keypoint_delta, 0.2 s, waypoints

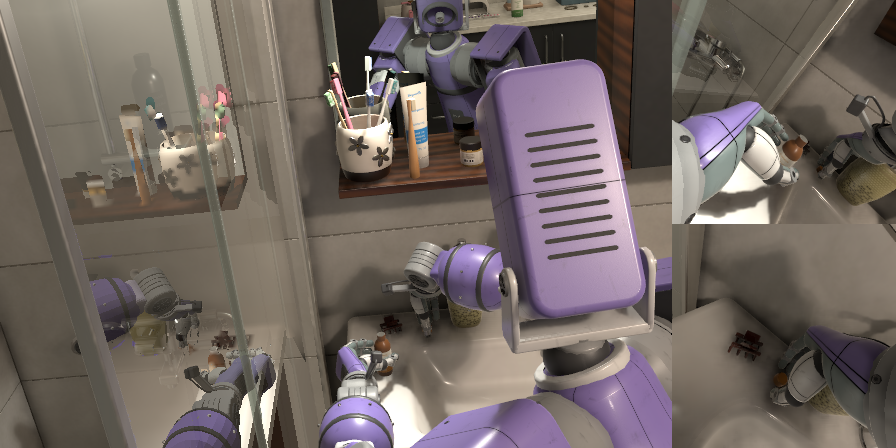R 79 919 1423, 7 100 0, -4 0 100, 33, tips 15 22 124, 21 70 126, 4 70 126, -12 70 122. L -21 884 1286, 61 31 73, 76 4 -65, 46, tips 15 -16 124, 21 -77 126, 4 -78 126, -12 -78 122. Camera 938, -5 42 90, 99 12 0

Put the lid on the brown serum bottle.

R500503501500501513501501487t500513497i500492498m501496499r500499500 L501500503503501498496501504t500501500i500501500m500500500r500500500
